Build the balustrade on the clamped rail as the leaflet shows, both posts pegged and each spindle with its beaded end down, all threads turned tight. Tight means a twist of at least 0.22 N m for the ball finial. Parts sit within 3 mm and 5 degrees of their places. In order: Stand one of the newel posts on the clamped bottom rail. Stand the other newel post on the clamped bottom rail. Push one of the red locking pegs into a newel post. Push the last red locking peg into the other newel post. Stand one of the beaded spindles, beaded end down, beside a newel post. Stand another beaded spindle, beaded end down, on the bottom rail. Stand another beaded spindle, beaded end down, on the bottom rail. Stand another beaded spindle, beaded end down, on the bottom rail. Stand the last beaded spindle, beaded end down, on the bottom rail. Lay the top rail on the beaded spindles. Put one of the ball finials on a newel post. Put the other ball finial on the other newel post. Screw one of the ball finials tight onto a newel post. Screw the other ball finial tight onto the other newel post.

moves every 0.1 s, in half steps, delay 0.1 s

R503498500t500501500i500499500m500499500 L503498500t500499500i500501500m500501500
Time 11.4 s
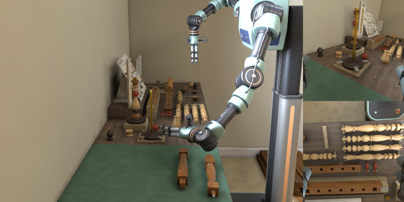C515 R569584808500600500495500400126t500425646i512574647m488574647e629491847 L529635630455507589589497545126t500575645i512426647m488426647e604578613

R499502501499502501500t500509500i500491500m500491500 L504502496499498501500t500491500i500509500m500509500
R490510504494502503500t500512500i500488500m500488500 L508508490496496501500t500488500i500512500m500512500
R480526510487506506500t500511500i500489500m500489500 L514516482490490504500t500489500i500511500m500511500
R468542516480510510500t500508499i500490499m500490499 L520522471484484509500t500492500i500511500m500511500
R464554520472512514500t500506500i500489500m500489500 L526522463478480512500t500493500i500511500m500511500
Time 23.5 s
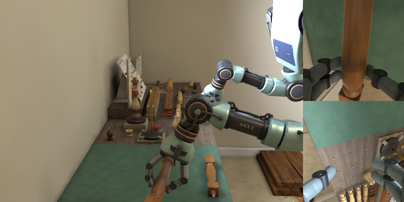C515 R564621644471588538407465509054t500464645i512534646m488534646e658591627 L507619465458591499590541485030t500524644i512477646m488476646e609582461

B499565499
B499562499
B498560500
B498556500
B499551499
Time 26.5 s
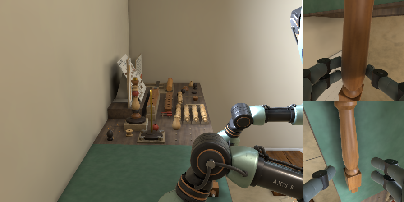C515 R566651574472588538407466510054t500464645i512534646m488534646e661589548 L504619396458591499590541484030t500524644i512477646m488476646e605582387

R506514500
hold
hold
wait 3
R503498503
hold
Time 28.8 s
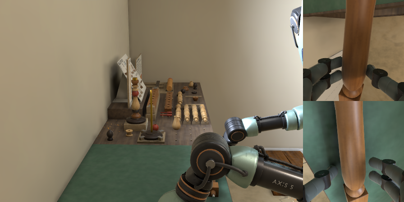C515 R562664579472589537406466510046t500468645i512531646m488531646e655591553 L504619396458591499590541484030t500525645i512478646m488477646e605582387

Rt500505500i500495500m500495500
Rt500505500i500495500m500495500
Rt500505500i500495500m500495500
Rt500499500i500495500m500501500
Rt500505499i500497499m500497499
Rt500515495i500490497m500489497
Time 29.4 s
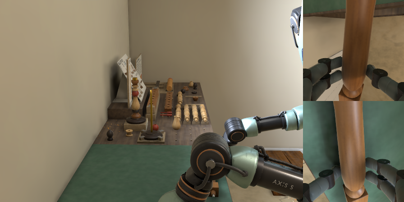C515 R562665579472588537406466510034t500474646i512524647m488525646e655591553 L504619396458591499590541484030t500525645i512478646m488477646e605582387

Rt500524490i500484494m500482494 L503496503
R503494500t500526489i500481493m500480493 L508494509503500500500
R501484499i500480493m500479493 L515492519507500499500
R499468496499500501500 L525488534514498498500
R496456493496500501500 L536484548520498495500t500476490i500518493m500519494
R494440484489500502500 L544482560524498494500
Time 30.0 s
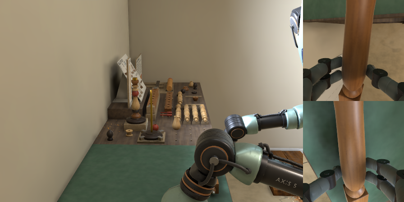C515 R562660578472589536406466510030t500476645i512523646m488524646e655591553 L507618402459591505590541489030t500525645i512478646m488477646e607582386

R488430475483500502500 L545482564526498495500
R483424467480500502500 L543482561524498494500
R481418461476500500500 L539484554523500495500
R479416457474500502500 L528486539519500497500
R479418457473498503500 L519490523511500498500
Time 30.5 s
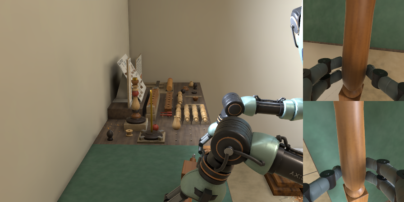C515 R557641570470593520407467516030t500476645i512523646m488524646e655590558 L518614418464590524593538498030t500525645i512478646m488477646e613582385

R482422460474498502500 L511494512
R485430465479500500500
R488450475484500501500
R494468484490500501500
R499484493
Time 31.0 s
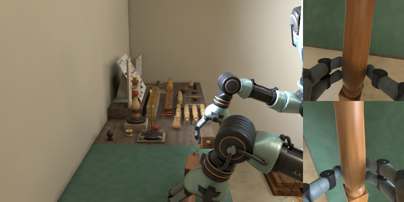C515 R553624560469595502407469522030t500476645i512523646m488524646e647591564 L520613420464589527593537500030t500525645i512478646m488477646e615582384

R501494499499500501500
R501496501499500501500
hold
hold
hold
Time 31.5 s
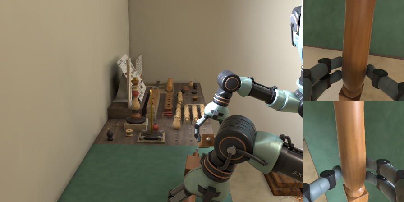C515 R552623559469595501408469522030t500476645i512523646m488524646e647590566 L520613420464589527593537499030t500525645i512478646m488477646e615582384

B500498500
B500495500
B500491500
B500487500
B501483500
B501479500
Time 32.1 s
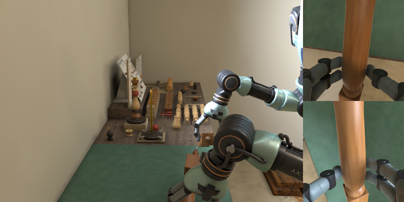C515 R552623562469595501408469522030t500476645i512523646m488524646e647590569 L520613423464589527593537500030t500525645i512478646m488477646e615582387

B501475500
B500472499
B500469499
B501466500
B501462500
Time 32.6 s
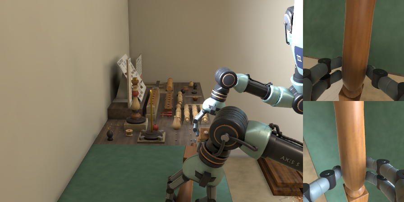C515 R553623577469595501408469522030t500476645i512523646m488524646e648590583 L520613437464589527593537499030t500525645i512478646m488477646e615582401

B501459500
B501455500
B501453499
B501451499
B502447500
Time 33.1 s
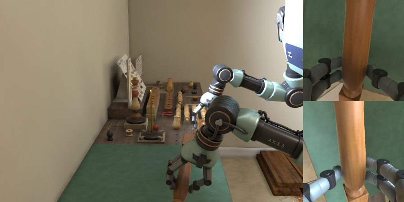C515 R554623600469595501408469523030t500476645i512523646m488524646e649590606 L521613461464589527593537499030t500525645i512478646m488477646e616582425

B502445500
B502441499
B501440499
B501438499
B501434499
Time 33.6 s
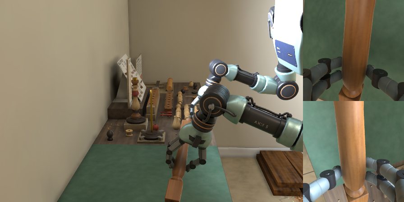C515 R556623631469595501408469523030t500476645i512523646m488524646e650590637 L523613492464589527593537499030t500525645i512478646m488477646e618582455

B502434500
B502431500
B502431499
B502429499
B502426499
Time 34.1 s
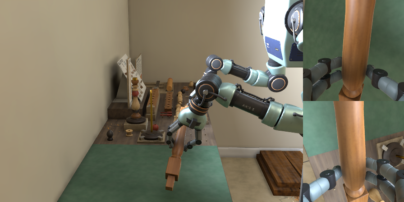C515 R558623668469595501408469523030t500476645i512523646m488524646e652590674 L524613529465589527593537499030t500525645i512478646m488477646e619582492

B501427500
B501427500
B502425499
B502424499
B502425499
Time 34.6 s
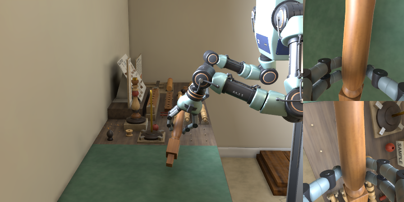C515 R561623709468595501408469523030t500476645i512523646m488524646e655590714 L527613570464589528593537499030t500525645i512478646m488477646e621582533

B502424499
B502423499
B502423500
B502426500
B502425499
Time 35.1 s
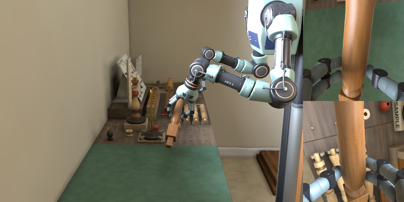C515 R563623751469595501408469523030t500476645i512523646m488524646e657590756 L529613612465589528593537498030t500525645i512478646m488477646e623582574

B502425499
B501429499
B501430499
B502430500
B502432500
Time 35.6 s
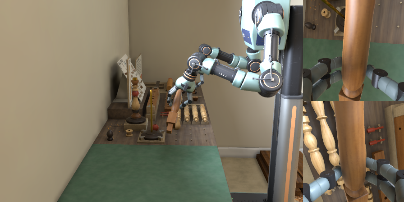C515 R565623791469595501408469524030t500476645i512523646m488524646e660590796 L531613652465589528593537498030t500525645i512478646m488477646e625582615

B502435499
B502436499
B502437500
B501439500
B501442499
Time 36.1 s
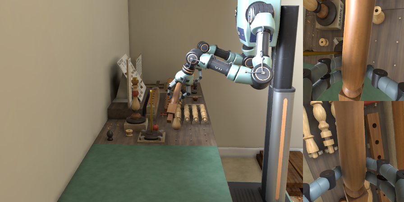C515 R568623827469595501408469524030t500476645i512523646m488524646e662590832 L533613688465589528593537498030t500525645i512478646m488477646e627582651

B501446499
B501448499
B501451500
B501454500
B501455500
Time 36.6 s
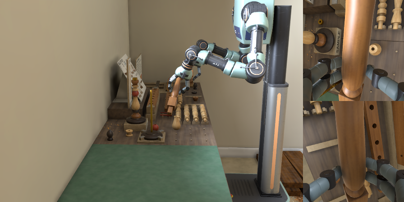C515 R570623857469595501408469524030t500476645i512523646m488524646e664590861 L535613718465589528593537498030t500525645i512478646m488477646e629582680

B501459499
Rt500524490i500479492 B501464499
B501466500
B501469500
B501473500
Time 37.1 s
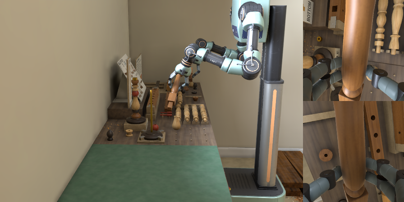C515 R571623879469595501408469524030t500476645i512523646m488524646e666590883 L536613740465589528593537498030t500525645i512478646m488477646e630582702

B501477500
B500480500
B500484500
B500488500
B501492500
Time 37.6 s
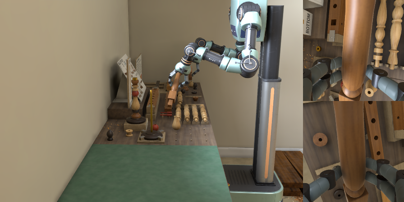C515 R572623891469595501408469524030t500476645i512523646m488524646e667590895 L537613752465589528593537498030t500525645i512478646m488477646e631582714

B500495500
hold
hold
hold
R494494497496500501500 L497494503504500499500
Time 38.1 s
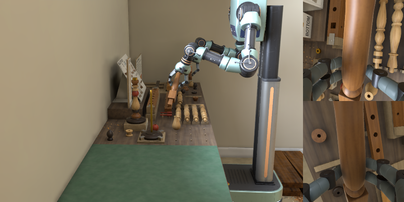C515 R572623893469595502408469524030t500476645i512523646m488524646e667590898 L537613754465589528593537498030t500525645i512478646m488477646e631582716

R482490498490500501500 L490492509509500498500
R466484498482500501500 L478488520517498495500
R452480495472500502500 L469484528526496493500
R441474492466498504500 L463480534533496492500
R438470489464498503500 L460478534536498492500
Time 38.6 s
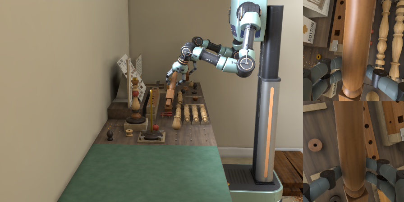C515 R565621892468594489408472528030t500476645i512523646m488524646e660589906 L532611758468587538594533503030t500525645i512478646m488477646e626582718

R437468487463500504500 L460478534536496492500
R435468489463500504500 L460480534533496492500
R437470490463500504500 L459482535534496493500
R435472489463500504500 L459486535536496492500
R434474490463500504500 L459490535536496492500
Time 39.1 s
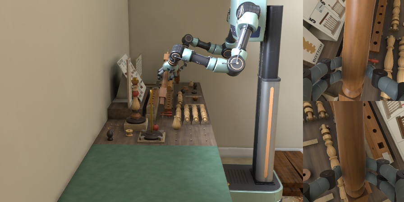C515 R547613888465584458409480536030t500476645i512523646m488524646e644585915 L521607769473572564596522516030t500525645i512478646m488477646e614582724

R433476488463500504500 L456492535536496492500
R431480487463500504500 L456498535536496492500
R431484487462500505500 L456502535534496493500
R431488487464500505500 L458506531533498494500
R431494487464500505500 L463508528529498496500
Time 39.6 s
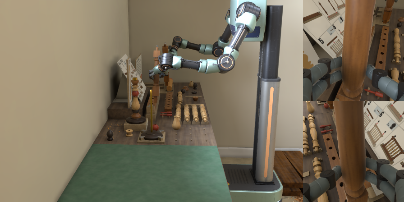C515 R527608884463563431409491541030t500476645i512523646m488524646e627582912 L508606779476549584597506524030t500525645i512478646m488476646e602580733

R435498489467500506500 L475506520519498497500
R441502492470500506500 L485504513513498496500
R458502492480500505500 L495498507507498499500
R475500493489502502500
R492498497496502501500
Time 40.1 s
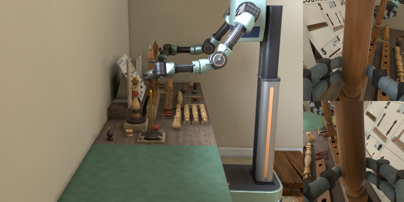C515 R510608882461539416409499542030t500476645i512523646m488524646e609575907 L501608785477535591597498525030t500525645i512478646m488476646e594577739

hold
R506496500
hold
L501498499
hold
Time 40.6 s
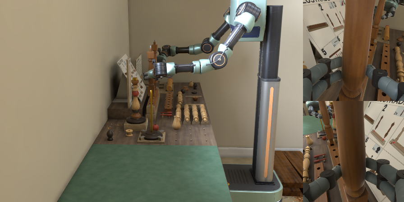C515 R508608881460537416409499542030t500476645i512523646m488524646e607574906 L501608784476535591597499526030t500525645i512478646m488476646e594577739

hold
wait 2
R506494497 L504494499
hold
hold
R503496500
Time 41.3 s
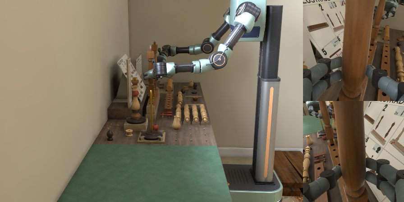C515 R509608881460537416409499542030t500476645i512523646m488524646e608575906 L501607784476535591597499526030t500525645i512478646m488476646e594577739

hold
L503498500
L503500500
L503502500
L501504499
L501506499
Rt500524491 L501506499
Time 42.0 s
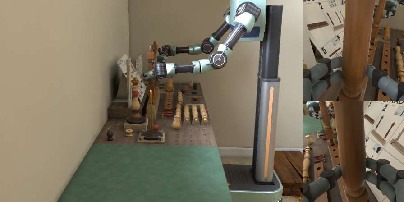C515 R509608881460537416409499542030t500476645i512523646m488524646e608575906 L501609784476535591597499526030t500525645i512478646m488476646e594577739

L503506500
L503506500
L503508500
L503506500
L504506499
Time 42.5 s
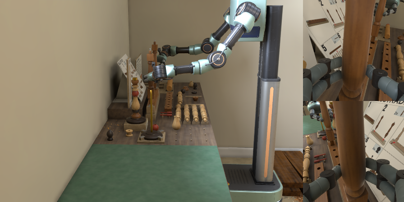C515 R509608881460537416409499542030t500476645i512523646m488524646e608575906 L501612784476535591597499526030t500525645i512478646m488476646e593576739

L504508499
L503506500
L503506500
L503506500
L504506502
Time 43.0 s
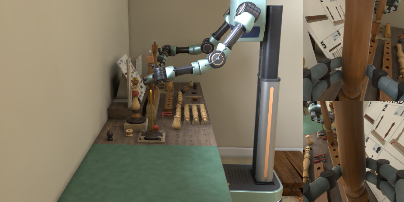C515 R509608881460537416409499542030t500476645i512523646m488524646e608575906 L501614784476535591597498526030t500525645i512478646m488476646e592576740

L504506502
L504506499
L503506500
L503506500
L504506499
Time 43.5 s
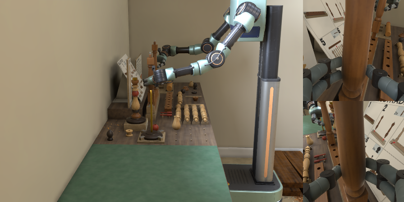C515 R509608881460537416409499542030t500476645i512523646m488524646e608575906 L501617784476535591597499526030t500525645i512478646m488476646e591575741

L504506499499500501500
L503506500
L503506500t500475490i500518494m500518495
L504506499
L504504499
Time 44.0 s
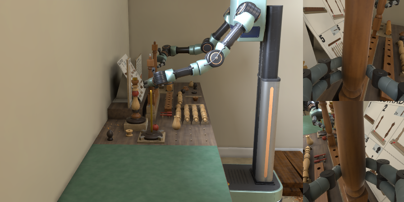C515 R509608881460537416409499542030t500476645i512523646m488524646e608575906 L501620784476535591597499526030t500525645i512478646m488476646e590574741

L503500500
hold
hold
hold
R503498500
R503500500
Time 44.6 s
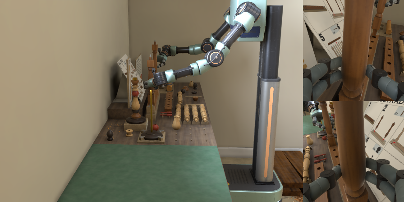C515 R509608881460537416409499542030t500476645i512523646m488524646e608575906 L501621784476535591597499526030t500524645i512478646m488476646e590574741

R503502500
R503506500
R504508502
R503506500
R503506500
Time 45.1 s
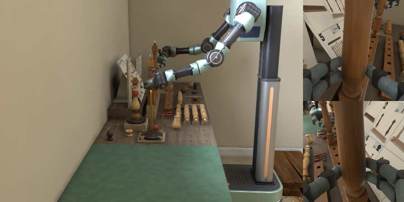C515 R509610881460537416409499542030t500476645i512523646m488524646e607575906 L501621784476535591597499526030t500524645i512478646m488476646e590574741

R503508500
R503508500
R501506499
R501508499
R503508500
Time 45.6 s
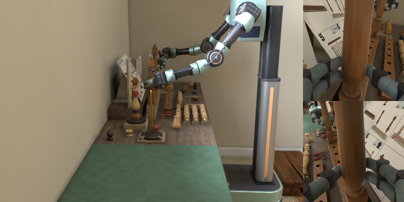C515 R509613881460537416409499542030t500476645i512523646m488524646e606574906 L501621784476535591597499526030t500524645i512478646m488476646e590574741

R503506500
R501506499
R501506499
R501506499
R503508500
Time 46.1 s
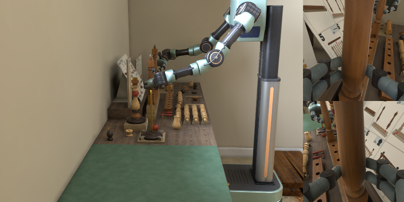C515 R509615881460537416409499542030t500476645i512523646m488524646e605574905 L501621784476535591597499526030t500524645i512478646m488476646e590574741

R503508500
R503508500
R501506499
R503506500
R503508500
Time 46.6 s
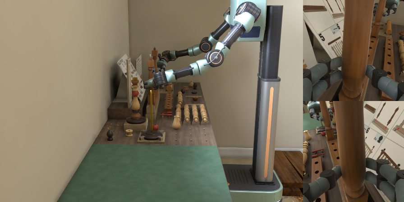C515 R509618881460537416409499542030t500476645i512523646m488524646e604573905 L501621784476535591597499526030t500524645i512478646m488476646e590574741

R503508500
R501506499
R501504499499500499500
R503504500
R503502500
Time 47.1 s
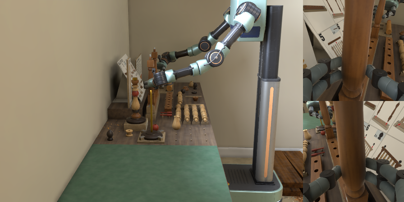C515 R509621881461537416409500543030t500476645i512523646m488524646e602571904 L501621784476535591597499526030t500524645i512478646m488476646e590574741

hold
hold
hold
L503496500
hold
hold
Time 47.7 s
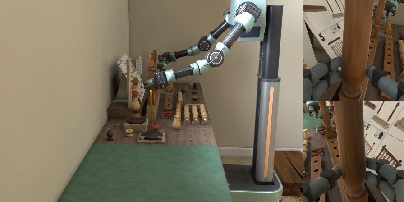C515 R509621881461537416409500542030t500476645i512523646m488524646e601571904 L501621784476535590597499526030t500524645i512478646m488476647e590574741

Lm500519494
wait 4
R504500499t500517494i500485494m500486496 L503498500t500483494i500513496m500514496
Rt500505499i500495499m500496499 L501498501t500495499i500504499m500504499
Rt500499500i500501500m500501500 L501500501t500501500i500499500m500499500
Rt500498500i500502500m500502500 Lt500502500i500498500m500498500
Rt500497500i500503500m500503500 Lt500503500i500497500m500497500
Rt500496500i500504500m500504500 Lt500504500i500495500m500495500
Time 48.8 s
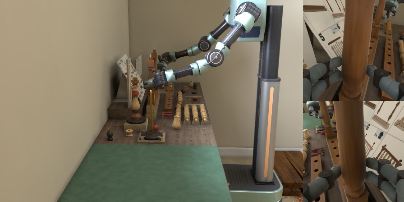C515 R509621881461537416409500542035t500473645i512525647m488526646e602571904 L501621784476535591597499526035t500527645i512476646m488474647e590574742

Rt500492500i500509500m500508500 Lt500509500i500491500m500492500
Ri500507500 Lt500506500
Ri500505500
hold
hold
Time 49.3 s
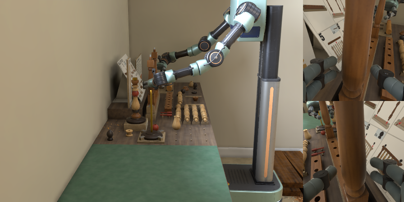C515 R509622881461537416409500542051t500465645i512533647m488534646e602571904 L501621784476535591597499526051t500535645i512466647m488466647e590574742

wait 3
R503496500
R504494504 L503496497
R508492512 L506492492
R515488522 L509488478
R521484532501498501500 L513484467
R532486541506496503500 L517482460499496499500
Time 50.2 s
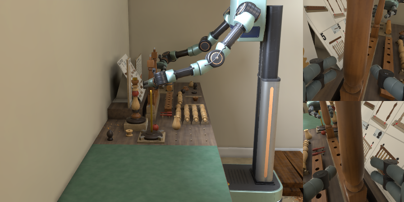C515 R510620885461537416409500542051t500465645i512533647m488534646e603571906 L502620781476535590597499526051t500535645i512466647m488466647e591575740

R539490546511492503500t500505500i500495500m500495500 L522484459497488497500
R546500539517486506500t500512500i500488500m500488500 L524490467495480494500
R552506531521480508500i500488500 L525494477492474491500
R556514522525478507500t500501500i500499500m500499500 L525496483492470488500
R554518518527476508500t500507498i500494499m500494499 L525498488492468488500
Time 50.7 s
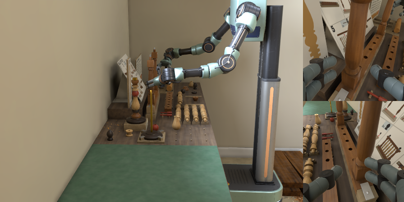C515 R522620895469547418405490530031t500475645i512523647m488524646e611574913 L507617772464542583591496541051t500535645i512466647m488466647e604581732

R555522512528476510500t500504500i500497500m500496500 L525500488491466490500
R553522508527476508500t500507499i500494499m500495499 L523500490491468490500
R552522504527476508500t500514495i500488496m500489497 L523498490491468490500
R552522501527476508500t500502500i500497500m500498500 L522500488489468488500
R551524499527476508500t500507498i500494499m500494499 L520500490489468488500
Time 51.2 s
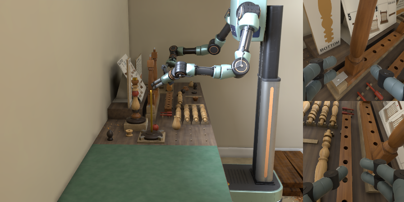C515 R537627898482566427403478504013t500486642i512515644m488517645e621578915 L512618769446554565573492568051t500535645i512466647m488466647e622586727

R551524497528476507500t500492503i500506502m500504502 L522500491492466488500
R551524497528476507500 L522500491492466488500
R551524497527476508500 L522500491489468488500
R547522498524478508500i500502501 L520500490489468488500
R543518499521480505500 L519500491489466488500
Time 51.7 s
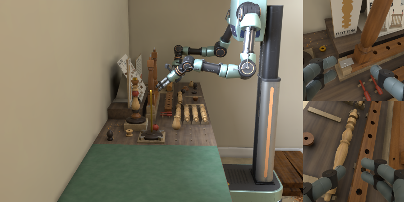C515 R550635897491582443406474476023t500479645i512520646m488519646e632583914 L517618765436565541549493587051t500535645i512466647m488466647e632589729

R530512500515486505500 L519500491489466488500
R518508499508492503500 L519500491491468490500
L517500489491470490500
R504500499501498499500 L516500491491472490500
L512500495493480493500
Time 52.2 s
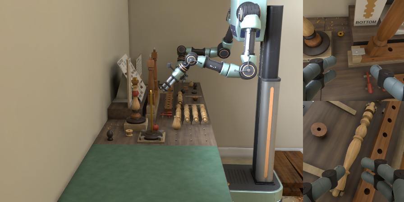C515 R556638898494587451410474465024t500479645i512520647m488519646e638585913 L522619762435575515520498598051t500535645i512466647m488466647e636592740

L507498496496488496500
hold
R501496499
hold
hold
